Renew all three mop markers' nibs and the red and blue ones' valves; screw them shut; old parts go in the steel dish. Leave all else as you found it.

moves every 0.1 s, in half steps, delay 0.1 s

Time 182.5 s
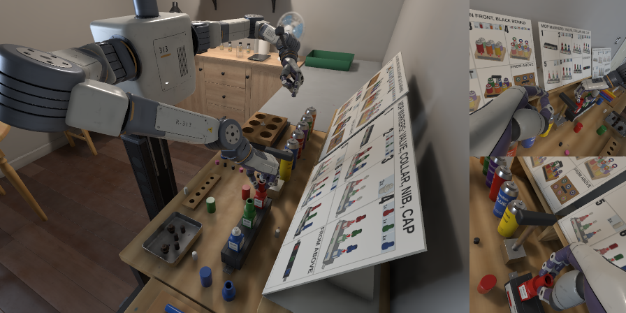C537 R516614375504600501598496521012t515533624i524560626m506560625r490543556l478542551e429529330 L537576451444564448432500574000t533422595i528390621m505460564r491462559l478463555e520542572

R502502499499608498500
R503500500499618498500
R503500500497622500500e603530536
R503502500498622501500t504517494e615520549
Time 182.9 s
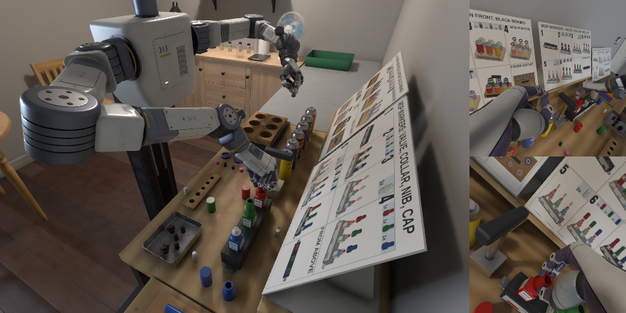C537 R516614375504600499590496457012t515533624i524560626m506560625r490543556l478542551e434542331 L537576451444564448432500574000t533422595i528390621m505460564r491462559l478463555e520542572

R503502500498622501500e613516558
R501502502500622503500e605518563
R500502500500622503500e593502564
R498502501500620503500e587472566 Le501506502
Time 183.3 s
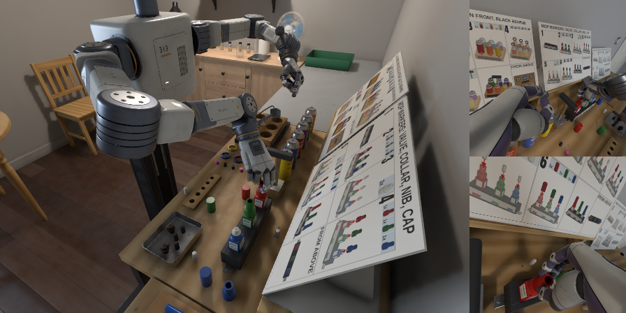C537 R516615375502600497531496405012t515533624i524560626m506560625r490543556l478542551e454545340 L537576451444564448432500574000t533422595i528390621m505460564r491462559l478463555e520541572

R500500500500602503500e570452558 Le501502502
R500500500500574503500t506515495i498493497m500493497e548458545
R500498500500542503500t504506499i499498500m500496499e525472526
Rt502499500i500502500m500500499
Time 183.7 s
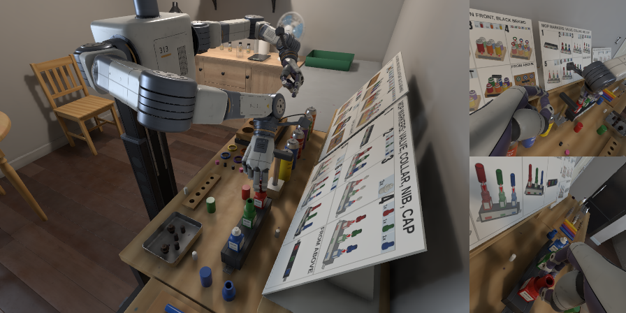C537 R516615375499600496465496406012t511533624i524558625m506561625r490543556l478542551e468539351 L538576452444564448432500573000t533422595i528390621m505460564r491462559l478463555e520542572

R497500500t502497500i500504500m500501499
R499500498501500502500t502496500i500506500m500504500
R500500500t503494500i500509500m500506500r500498504l500499503
Ri500506500
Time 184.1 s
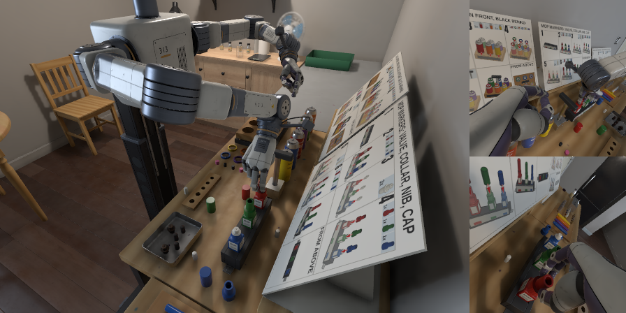C537 R516615375498600496458496409019t512529624i524562625m506563625r490543556l478542551e469538352 L537576451444564448432500574000t533422595i528390621m505460564r491462559l478463555e520542572

Rt502498500r500498507l501498506
R500492500e502488503
R500472500500496500500r500500504l500500503e501464504
R498452494500486500500r500500502l500500502e487442495
